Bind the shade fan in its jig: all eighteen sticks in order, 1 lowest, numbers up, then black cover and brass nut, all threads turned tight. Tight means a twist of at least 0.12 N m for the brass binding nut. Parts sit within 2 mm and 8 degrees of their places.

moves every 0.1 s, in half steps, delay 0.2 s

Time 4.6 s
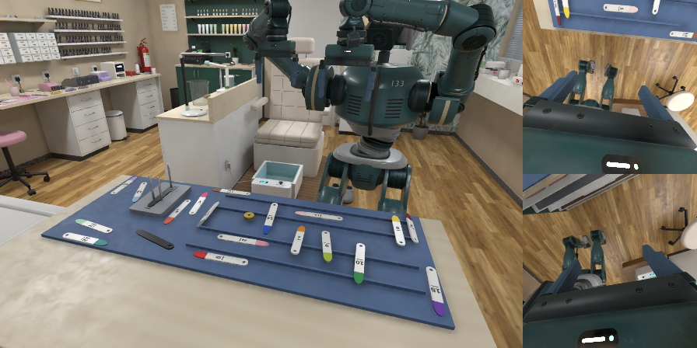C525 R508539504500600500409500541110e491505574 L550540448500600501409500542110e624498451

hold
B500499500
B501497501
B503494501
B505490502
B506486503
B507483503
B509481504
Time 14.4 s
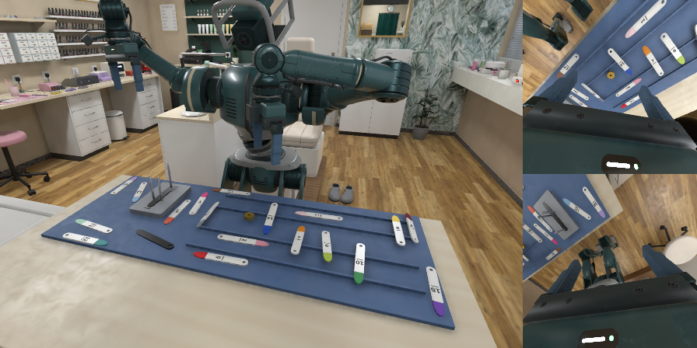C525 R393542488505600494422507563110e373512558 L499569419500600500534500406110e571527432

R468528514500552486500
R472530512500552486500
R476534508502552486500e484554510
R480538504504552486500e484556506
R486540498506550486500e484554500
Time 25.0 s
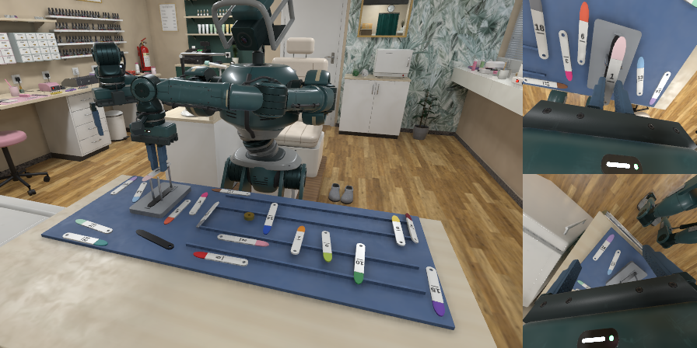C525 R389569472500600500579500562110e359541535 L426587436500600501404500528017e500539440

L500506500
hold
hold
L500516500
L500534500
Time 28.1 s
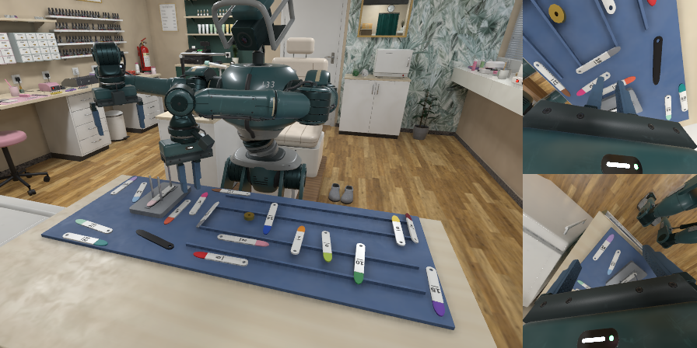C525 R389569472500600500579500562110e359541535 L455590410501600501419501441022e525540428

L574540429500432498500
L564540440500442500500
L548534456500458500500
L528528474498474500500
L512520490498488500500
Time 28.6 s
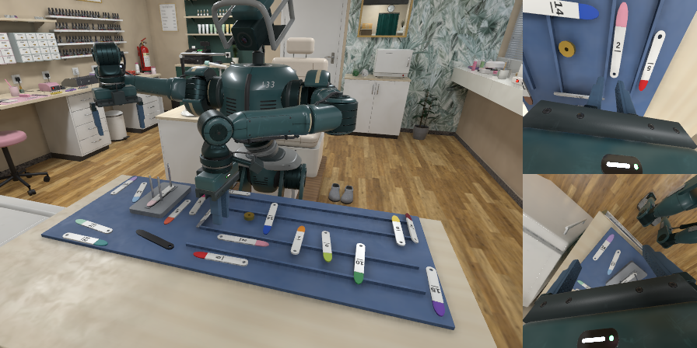C525 R389569472500600500579500562110e359541535 L474600393500600502467502406022e540545425

L504508498500496500500
hold
hold
hold
hold
L508508488478500506500e532488500
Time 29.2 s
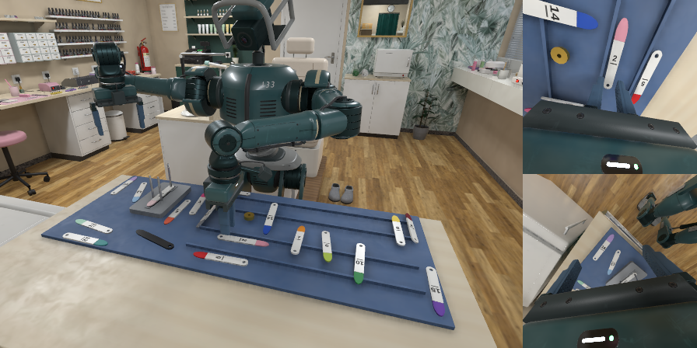C525 R389569472500600500579500562110e359541535 L477604391501600501475502403022e543547424

L516518478458500510500e562490502
L516524484468500508500
L506524496488502504500
L500516500
L500506500500500500500
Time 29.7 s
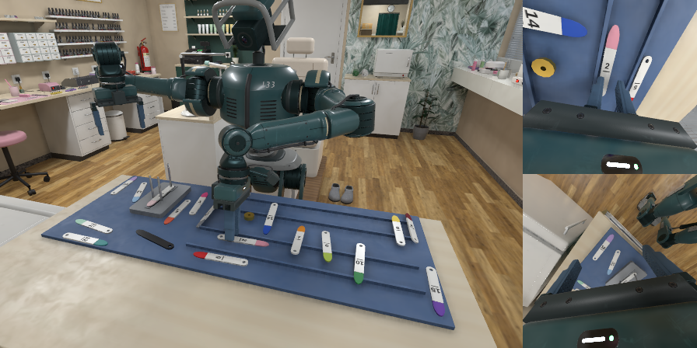C525 R390569472500600500579500562110e359541535 L480607388496598482475481405022e551546424

L498502494
L496502490
L494504482
L494504478
L498504484
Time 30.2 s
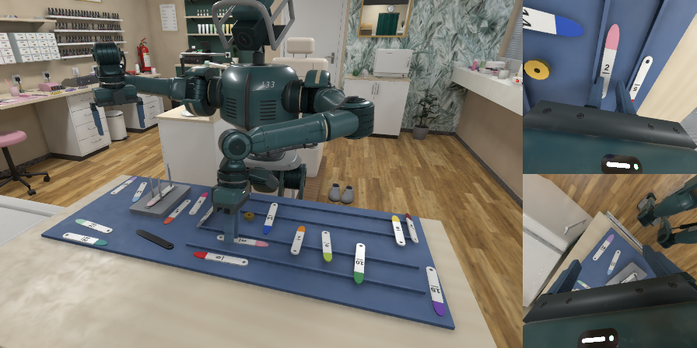C525 R389569472500600500579500562110e359541535 L479609386496598481475481405023e550547424

L500502492
L500492496
L502480498502500500500
L512474506520500494500
L524478516538500490500
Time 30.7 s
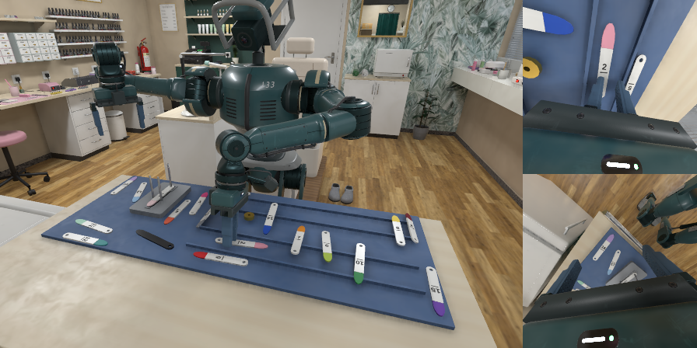C525 R389569472500600500579500562110e359541535 L479607384496598482475482405022e549546424

L518488514532500492500
L508496506
hold
hold
L494508502500494500503
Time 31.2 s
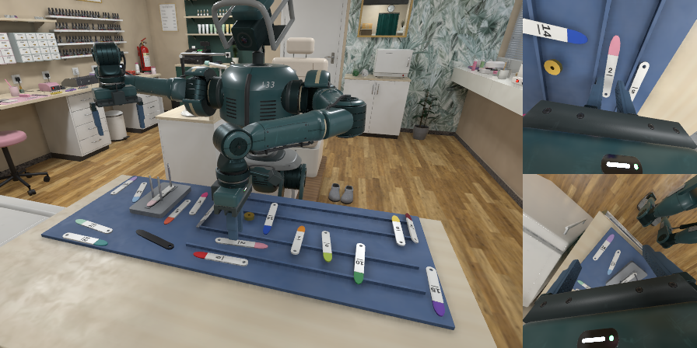C525 R389569472500600500579500562110e359541535 L482604386500600501475501403022e546546424

L490516504500490500500
L492524502500492500500
L498524500
L500524500
L500520500
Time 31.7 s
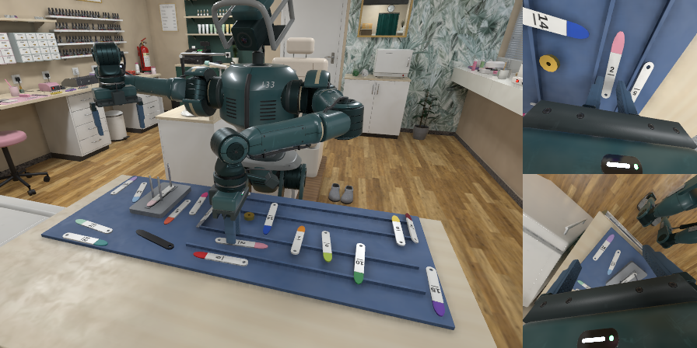C525 R389569472500600500579500562110e359541535 L481608387500600501479501402025e545548424

L500512500
hold
hold
L500502500500500500475
hold
hold
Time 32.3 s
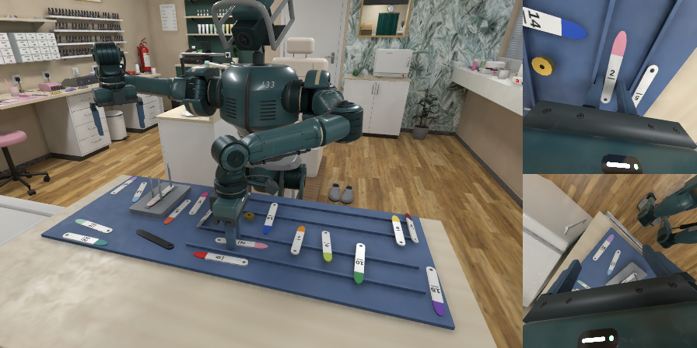C525 R389569472500600500579500562110e359541535 L481610387500600501479501402025e544549424

hold
L498488500
L496464502500502500500
L480436520498518500500
L454422546500542500500
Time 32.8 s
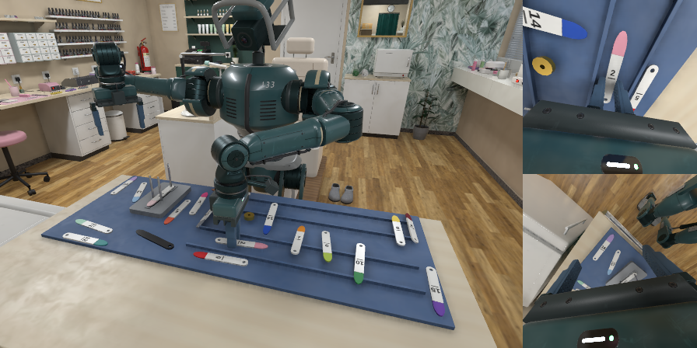C525 R389569472500600500579500562110e359541535 L481610387501600501480501402017e544549424

L430422568500560498500
L421438579500570498500
L415452585502576500500
L413462585502580500500
L411468587502580500500
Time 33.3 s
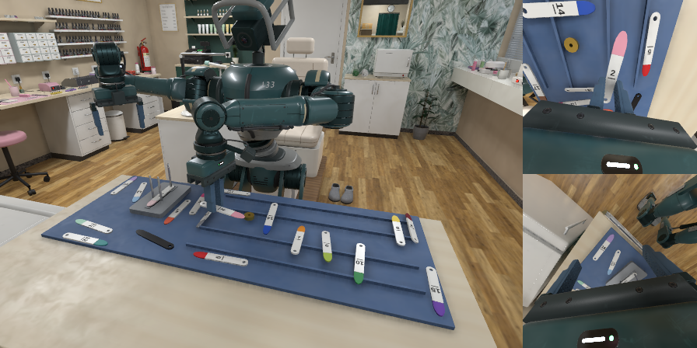C525 R389569472500600500579500562110e359541535 L468592399501600500444501417017e537540425

L409474587500580500500
L411480587500580500500
L411486589500580500500
L415490583502576502500
L426496571500566502500
